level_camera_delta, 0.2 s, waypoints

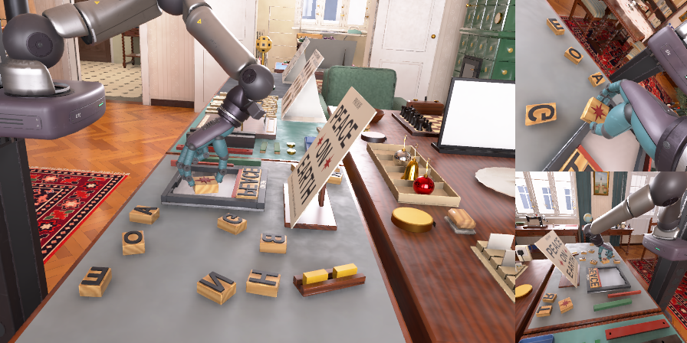R -98 355 857, 1 100 0, -96 1 -29, 46, tips 15 16 124, 24 78 125, 6 78 125, -10 43 56, -22 42 50. Base. Camera 434, 2 36 93, 100 -5 0

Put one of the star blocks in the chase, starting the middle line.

R510510548501537501486t501512498i499494500m500495499r500500500l501499501 B500500500
